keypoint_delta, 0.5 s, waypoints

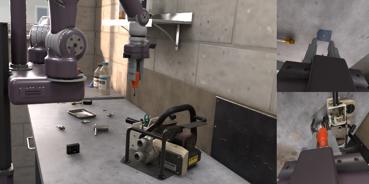R -1 181 1174, 0 100 0, 67 0 74, 25. L -439 447 1819, 0 100 0, -79 0 -62, 31. Base. Camera 1394, 1 20 98, 100 -5 0

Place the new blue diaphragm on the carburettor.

R500500500517500518483500481 L570460471504500501496500495 B500500500
